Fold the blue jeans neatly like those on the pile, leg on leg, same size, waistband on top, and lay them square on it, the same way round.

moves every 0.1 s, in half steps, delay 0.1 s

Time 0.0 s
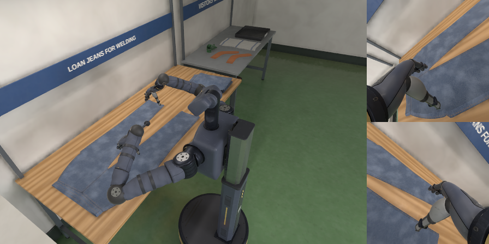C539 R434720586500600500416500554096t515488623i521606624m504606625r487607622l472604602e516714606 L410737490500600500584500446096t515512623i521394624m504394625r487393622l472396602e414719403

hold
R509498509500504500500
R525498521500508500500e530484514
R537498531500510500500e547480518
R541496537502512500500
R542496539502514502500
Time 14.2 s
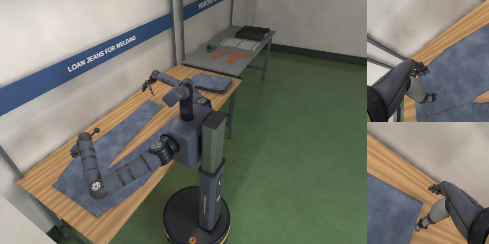C539 R409762684500600500418500558096t515488623i521606624m504606625r487607622l472604602e496725629 L331754494501600500589499455062t515492624i521415626m504415625r488414622l472412609e389724413

L432524475e493502511
L434524477500496502500e493500511
R500498500 L437520478500496502500
L437520478500496502500
L439520478500496502500
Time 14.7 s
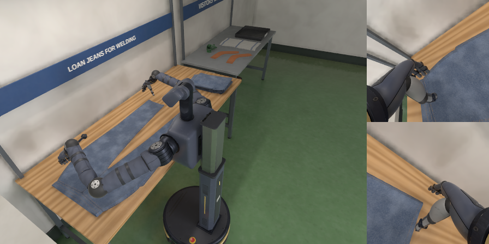C539 R409762684500600500418500558096t515488623i521606624m504606625r487607622l472604602e496725629 L313761488501600500591499458062t515492624i521415626m504415625r488414622l472412609e387725417

L443520479500496502500
L447518481500496502500
L451516482500496502500
L455514484
L460514485500498500500
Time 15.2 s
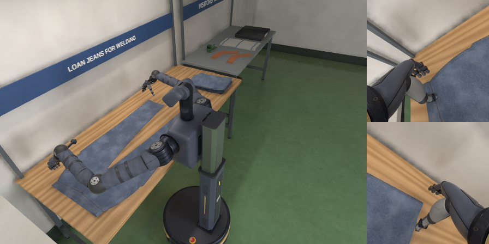C539 R409762684500600500418500558096t515488623i521606624m504606625r487607622l472604602e496725629 L299766483500600500592500461062t515492624i521415626m504415625r488414622l472412609e384727424

L477510491500498500500
L492504497
hold
L502498500
R500502500t500504501i500496501m500496500r500496500l500497502 L502500500
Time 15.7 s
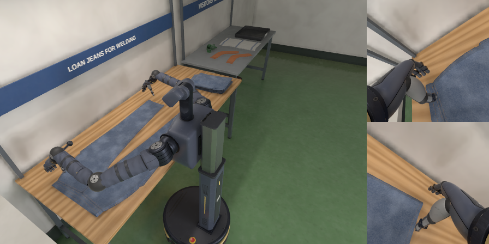C539 R409762684500600500418500558096t515488623i521606624m504606625r487607622l472604602e496725629 L295767482500600500592500462062t515492624i521415626m504415625r488414622l472412609e383727426

R498508500t500512501i500488501m500488500r500488500l500491505 L501506504500498500500
R498516500i500487501m500488500r500488500 L501512510
R496522499500498500500t500512500i500489500m500488500r500488500l501491504 L504516514500496500500
R496524499t500505500i500499500m500498500r500494500l501493503 L504518514
R496526499500498500500t500511501i500495500m500497500r500493500l500494502 L504520512500496500500
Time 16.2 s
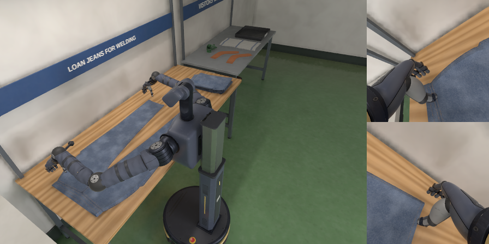C539 R408766684500600500418500557073t515503624i521591626m504592625r488591622l472592608e495727628 L296770484500600500593500464062t515492624i521415626m504415625r488414622l472412609e383728427

R498528500500498500500t500504500i500497500m500497500r500497500l500498501 L504520512500496500500
R498528500500496500500t500503500i500496500m500495500r500497500l500498500 L504522512500494500500
R498530500i500497500m500495500r500498500 L503524510
R496532501500498500500t500510500i500495500m500498500 L503524508500496500500
R496530499500498500500t501523497i500489499m500495499 L501524506500494500500
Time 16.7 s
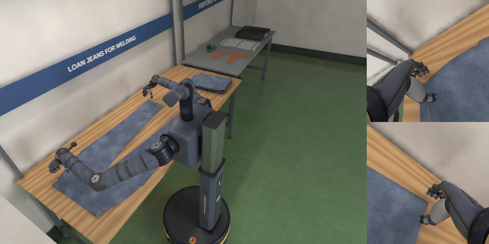C539 R408774684500600500417500555061t515510625i521585626m504587625r488586622l473588609e494730627 L297776487500600500595500468062t515492624i521415626m504415625r488414622l472412609e383731429

R498530498500498500500t500503500i500498500m500498500 L501524504
R500530500502498500500t500490500i500504500m500499500 L502526500500498500500
R502530500m500501500 L502524500
R500526500m500501500 L500524500
R500526500 L500522500
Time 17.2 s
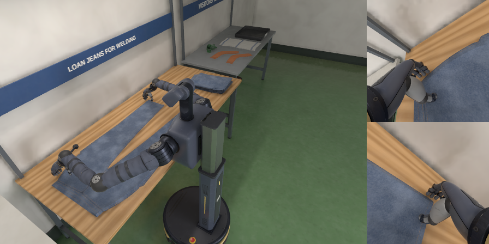C539 R407782684500600501416500554061t515509624i521585625m504585625r488586622l473588609e493733626 L297783487500600500595500470062t515492624i521415626m504415625r488414622l472412609e383734430

R500526500 L500522500
R500522500 L500520500
R500518500 L500516500
hold
R502504500
